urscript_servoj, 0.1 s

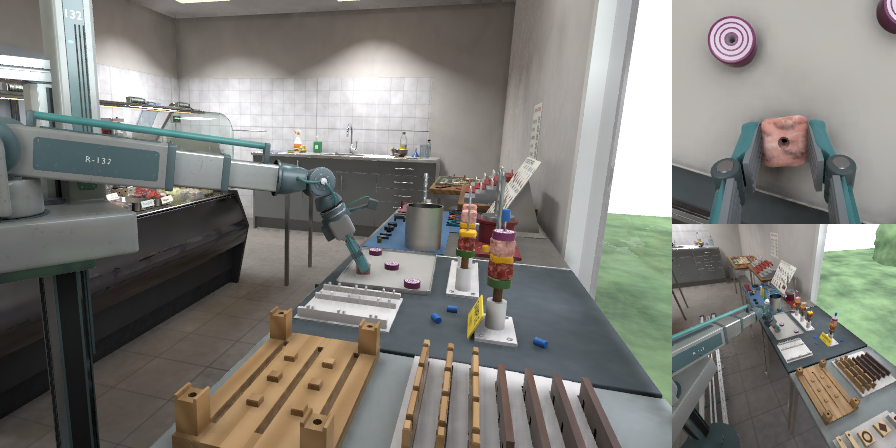R joints -67 83 91 91 -10 -55 -159, 373 674 850, 32 39 -87, 77 -64 0, 32. Torso joints 632. Base. Camera 1110 -117 1167, -71 67 -20, 68 73 3
servoj([-1.1680, 1.4539, 0.091, 0.091, -0.1784, -0.9547, -2.7834])
rq_move(171)
set_torso([0.632])
set_base([0.000, 0.000, 0.0000])

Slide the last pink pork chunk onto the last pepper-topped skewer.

servoj([-1.1680, 1.4710, 0.090, 0.090, -0.1761, -0.9715, -2.7871])
rq_move(184)
set_base([0.000, 0.000, -0.0001])
